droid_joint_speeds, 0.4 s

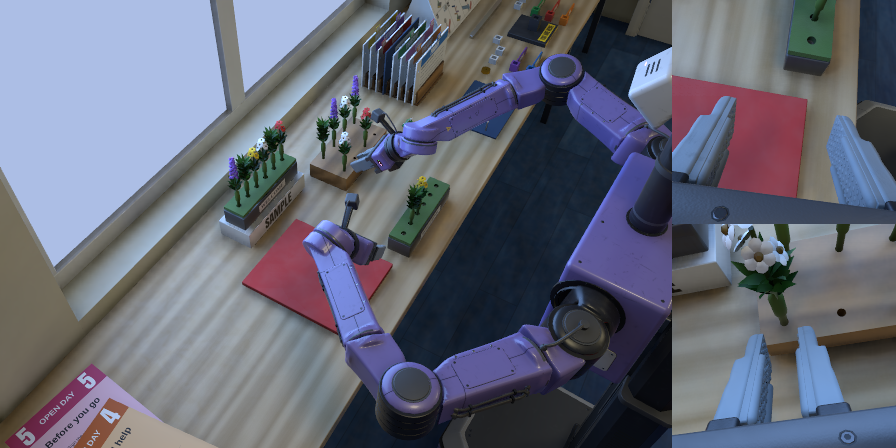R joints 99 27 68 87 38 61 58, 686 -90 96, 71 5 -71, 8 -100 0, 22. L joints 97 63 80 102 110 69 -78, 516 158 147, 5 -69 -72, -100 -7 0, 68. Torso joints 688. Base. Camera 75 909 1225, 37 -54 -76, -82 -57 1

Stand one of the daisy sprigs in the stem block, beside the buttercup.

[-0.15, -0.20, 0.04, -0.46, 0.14, -0.18, -0.16, 0.76, 0.00, 0.01, 0.00, 0.01, 0.00, 0.00, 0.01, 0.28, 0.000, 0.000, 0.000, 0.000]
